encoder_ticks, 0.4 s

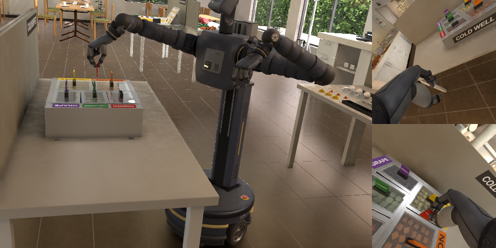R joints 107 29 -96 76 66 -87 76, 683 -198 212, 3 -2 -100, 87 -50 3, 0, tips 15 40 124, 24 54 125, 6 54 125, -10 43 56, -22 42 51. L joints 103 99 -71 129 99 -80 17, 370 371 220, 0 -1 -100, -97 26 0, 24, tips 15 -27 124, 23 -67 126, 7 -66 126, -10 -40 66, -21 -39 59. Torso joints 594. Base. Camera 1603 1252 576, -68 -65 -34, -71 70 9
3271,2378,959,2913,2803,1061,2910,0,15,40,124,24,54,125,6,54,125,-10,43,56,-22,42,51,3219,3179,1243,3520,3171,1136,2247,24,15,-27,124,23,-67,126,7,-66,126,-10,-40,66,-21,-39,59,594,0,0,2048

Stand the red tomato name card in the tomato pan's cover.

3275,2177,970,2790,2814,1011,2971,0,16,54,119,23,47,122,5,47,122,-10,44,56,-21,42,51,3218,3180,1242,3522,3171,1138,2247,24,15,-27,124,23,-67,126,7,-67,126,-10,-40,66,-22,-40,59,595,0,0,2048
